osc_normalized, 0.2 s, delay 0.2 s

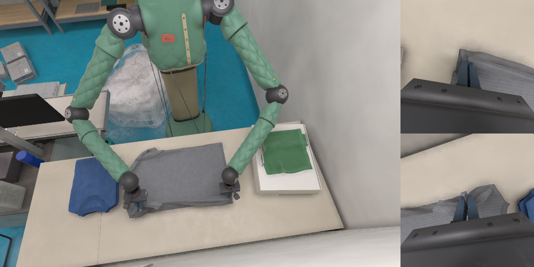R 853 -388 150, 43 -5 -90, -12 -99 0, 5. L 895 105 73, 30 -3 -95, -9 -100 0, 2. Base. Camera 1089 -76 1313, -45 8 -89, 23 97 -3

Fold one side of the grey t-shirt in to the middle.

[0.029, 0.010, -0.002, 0.000, 0.000, 0.000, 0.92, 0.009, 0.014, 0.001, -0.001, 0.000, 0.010, 1.00, -0.016, 0.016, -0.010]
